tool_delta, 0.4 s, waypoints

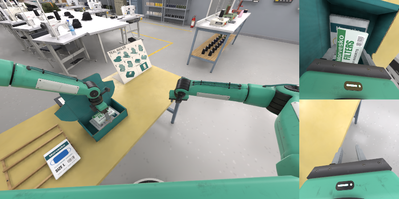R 181 550 510, 4 92 38, 100 0 -10, 42. L -296 573 411, 0 100 -1, 78 -1 -63, 79. Base. Camera 646, 0 73 69, 100 0 0

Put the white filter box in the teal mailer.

R500501500 L500499519500500500494 B500500500
